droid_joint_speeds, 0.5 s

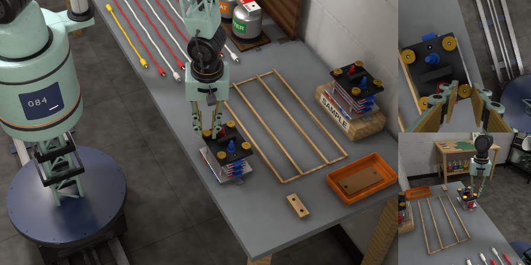R joints -43 43 127 0 9 69, 472 408 127, 0 0 -100, -44 -90 0, 28. Torso joints 233. Base. Camera 1487 -120 1428, -59 29 -75, 45 89 -1

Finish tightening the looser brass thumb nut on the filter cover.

[0.00, -0.08, 0.00, 0.00, 0.08, -0.12, 0.82, 0.000, 0.000, 0.000, 0.000]
